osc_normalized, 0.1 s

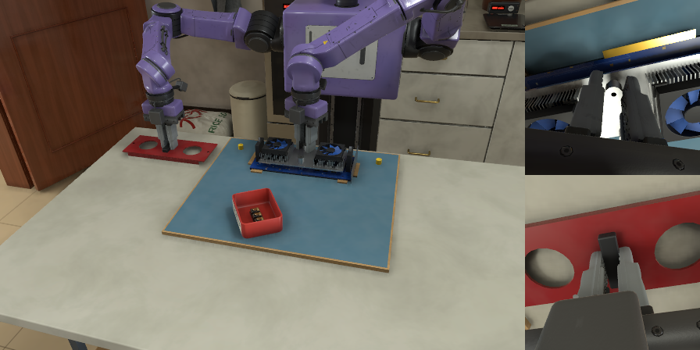R 435 -408 26, 0 0 -100, -1 -100 0, 15. L 407 -37 48, 0 0 -100, 41 91 0, 21. Base. Camera 1385 177 610, -79 -27 -54, -29 95 -5

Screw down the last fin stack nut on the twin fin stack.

[0.000, 0.000, 0.000, 0.000, 0.000, 0.000, 1.00, 0.000, 0.002, 0.000, 0.001, -0.001, 0.340, 0.56, 0.000, 0.000, 0.000]
